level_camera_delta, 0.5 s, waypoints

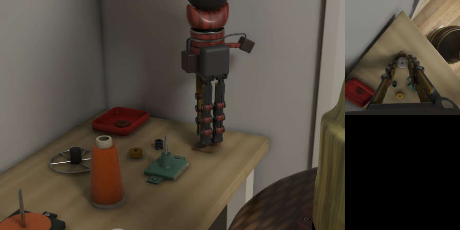R 61 457 1043, 0 100 1, 37 1 -93, 31. Base. Camera 496, -1 38 93, 100 1 0

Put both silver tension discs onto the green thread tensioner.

R497462496500500500496
